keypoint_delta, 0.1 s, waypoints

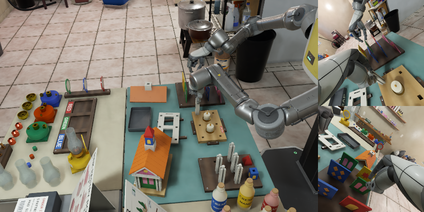R 154 882 1357, -12 99 0, -99 -12 -6, 3, tips 16 37 134, 17 65 136, 6 47 81, -11 44 72. L 148 894 1117, 1 100 1, 9 1 -100, 5, tips 16 -35 134, 17 -64 135, 7 -49 67, -11 -46 60. Base. Camera 1008, -3 64 77, 100 5 0

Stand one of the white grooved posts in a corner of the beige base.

R499500500497500500505501500t500500500i500501500m500500500r500500500 L499503499502500494501500503t500501501i500499500m500500500r500500500 B500499500
